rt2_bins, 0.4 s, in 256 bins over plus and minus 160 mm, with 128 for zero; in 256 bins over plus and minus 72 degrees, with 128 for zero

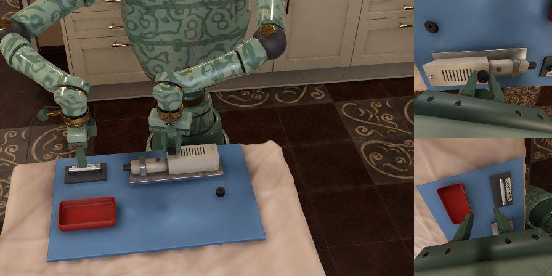R 460 -333 918, 0 -1 -100, -100 2 0, 46. L 411 -92 873, -1 0 -100, -29 -96 0, 25. Base. Camera 1635 -178 1949, -75 12 -65, 15 99 0

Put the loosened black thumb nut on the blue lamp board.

0 128 128 128 128 128 128 148 128 128 128 128 128 208 212 128 128 128
